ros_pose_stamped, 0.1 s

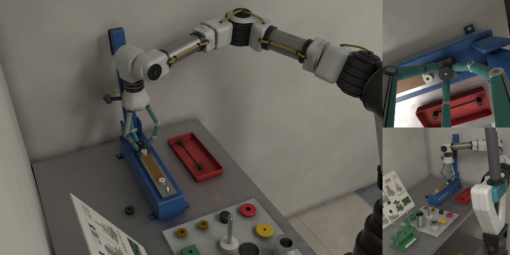R 610 -503 96, 0 0 -100, -78 -63 0, 28, tips 0 -21 198, 16 10 199, -19 11 199. Base. Camera 916 564 918, -34 -75 -57, -91 42 -1
pose: {position: {x: 0.6097, y: -0.5033, z: 0.0956}, orientation: {x: 0.903, y: -0.430, z: 0.000, w: 0.001}}
gripper: {position: 0.0283}
thumb: {thumb_x: 0.0000, thumb_y: -0.0207, thumb_z: 0.1982}
index: {index_x: 0.0165, index_y: 0.0096, index_z: 0.1993}
middle: {middle_x: -0.0191, middle_y: 0.0107, middle_z: 0.1993}
base: {forward: 0.0000, left: 0.0000, turn_left: 0.000}

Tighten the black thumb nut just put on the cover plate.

pose: {position: {x: 0.6099, y: -0.5031, z: 0.1004}, orientation: {x: 0.984, y: -0.177, z: -0.001, w: 0.000}}
gripper: {position: 0.0327}
thumb: {thumb_x: 0.0000, thumb_y: -0.0216, thumb_z: 0.1992}
index: {index_x: 0.0200, index_y: 0.0113, index_z: 0.1993}
middle: {middle_x: -0.0194, middle_y: 0.0109, middle_z: 0.1993}
base: {forward: 0.0001, left: 0.0000, turn_left: 0.000}
